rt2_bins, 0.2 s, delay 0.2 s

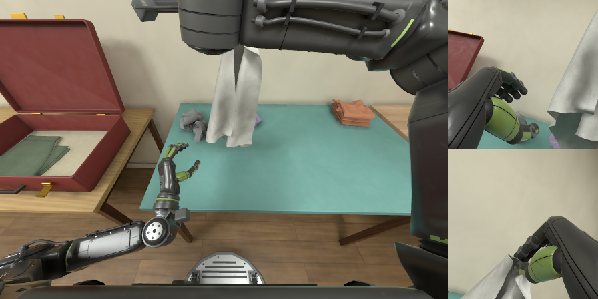R 522 -28 1312, 76 -21 -62, 59 -16 79, 0, tips 13 35 125, 20 48 125, 5 50 127, -12 47 121, -28 49 109. L 411 112 996, 84 -50 -21, -50 -57 -65, 51, tips 15 -14 125, 21 -80 125, 4 -80 125, -13 -80 122, -27 -82 109. Base. Head 0 48. Camera 101 2 1367, 67 0 -74, 0 -100 0

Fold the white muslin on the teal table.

0 126 129 128 128 128 113 255 128 128 128 128 128 128 128 128 128 128 128 128 128 128 128 123 118 130 107 131 145 119 128 128 128 128 128 128 128 128 128 128 128 128 128 128 128 128 128 128 128 128
